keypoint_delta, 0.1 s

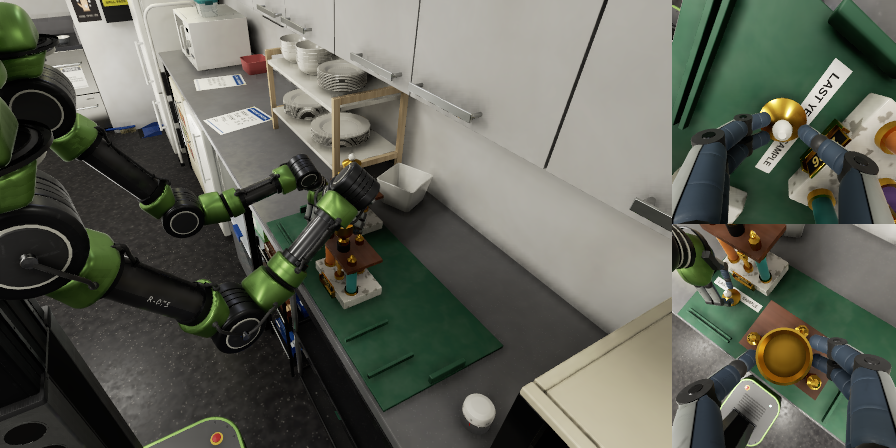R 15 629 799, 20 87 46, 92 0 -39, 55, tips 0 -37 145, 12 36 147, -12 36 147. L -56 811 1042, 0 100 0, 57 0 82, 30, tips 0 24 145, 12 -23 146, -12 -22 146. Base. Camera 1856, 0 62 78, 100 1 0

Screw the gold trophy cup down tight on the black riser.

R482500512560501488508501469t500501500i500497500m500495500 L500500500502499503497499496t500500500i500500500m500500500 B500500500
